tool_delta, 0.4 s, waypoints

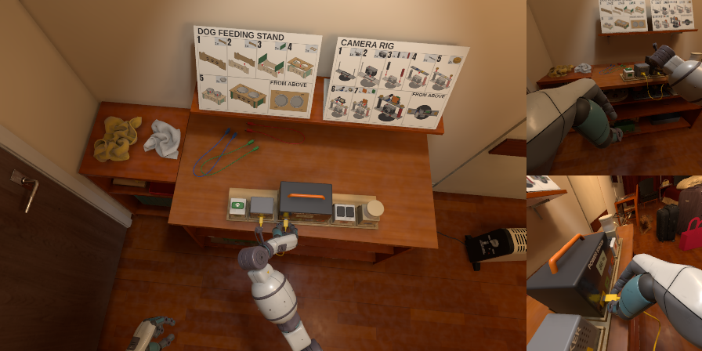R 102 1371 334, 5 70 71, 98 9 -16, 3, tips 21 43 153, 24 76 155, 9 56 79. L -315 1292 -55, 50 86 14, 3 14 -99, 11, tips 22 -36 153, 23 -80 155, 9 -54 93. Base. Camera 2181, 1 93 38, 100 -1 0

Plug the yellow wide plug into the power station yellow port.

R502500502502500504497t503512497i502489497m500500500 L500500500t500500500i500500500m500500499
